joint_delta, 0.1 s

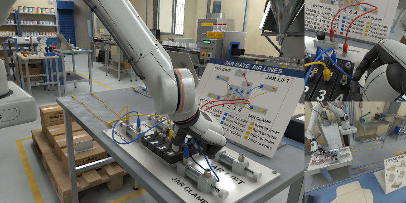R joints 64 51 89 47 58 -103, 487 -444 50, 11 40 -91, 97 -25 1, 0, tips 25 55 153, 27 77 155, 9 63 93, -14 58 84, -30 57 77. Torso joints 582. Base. Camera -2 -849 390, 63 72 -29, 76 -65 2

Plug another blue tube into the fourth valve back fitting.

R500497501498502502512t500487502i498515501m499499511r500499505l500500503 B500500500
